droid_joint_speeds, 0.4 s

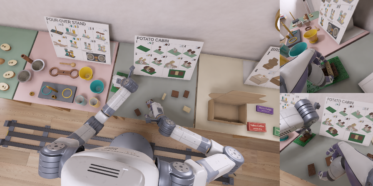R joints 23 57 -67 137 8 -56 94, 366 -88 923, 0 50 -87, 100 -1 0, 39, tips 15 9 124, 15 84 125, 6 43 74, -10 40 66, -21 39 59. L joints 22 -1 -34 84 -31 -101 116, 568 121 849, 35 -5 -93, -12 -99 1, 27, tips 15 -18 124, 16 -75 125, 7 -45 63, -10 -42 56, -22 -42 51. Torso joints 783. Base. Camera 198 -68 1904, 26 4 -96, 15 -99 0

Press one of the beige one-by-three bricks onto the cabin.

[0.00, 0.00, 0.00, 0.00, 0.01, 0.00, 0.00, 0.59, 0.000, 0.000, 0.000, 0.000, 0.000, 0.000, 0.000, 0.000, 0.000, 0.000, 0.000, 0.000, 0.000, 0.000, 0.000, 0.00, 0.00, 0.00, -0.03, 0.00, 0.03, 0.02, 0.88, 0.000, 0.000, 0.000, 0.000, 0.000, 0.000, 0.000, 0.000, 0.000, 0.000, 0.000, 0.000, 0.000, 0.000, 0.000, 0.000, 0.000, 0.000, 0.000]
